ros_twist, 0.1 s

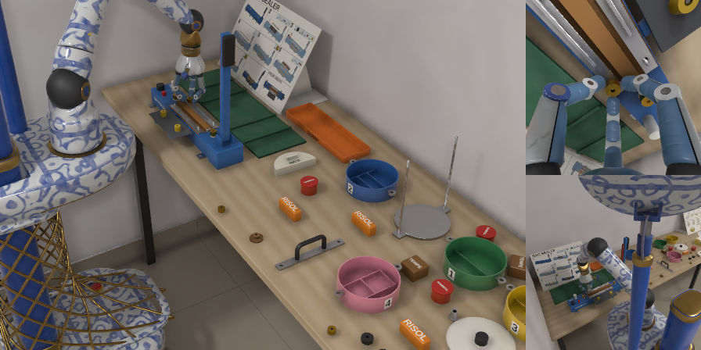R 472 143 74, -9 0 -100, -38 92 4, 24, tips 0 -20 147, 17 10 146, -17 10 146. Base. Camera -400 -1761 1245, 42 70 -58, 86 -52 0

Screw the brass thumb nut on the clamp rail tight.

twist: {linear: {x: 0.000, y: 0.000, z: 0.000}, angular: {x: -0.08, y: 0.05, z: -0.22}}
gripper: {position: 0.014}
thumb: {thumb_x: 0.000, thumb_y: 0.000, thumb_z: 0.000}
index: {index_x: 0.000, index_y: 0.000, index_z: 0.000}
middle: {middle_x: 0.000, middle_y: 0.000, middle_z: 0.000}
cmd_vel: {linear: {x: 0.000, y: 0.000}, angular: {z: 0.00}}
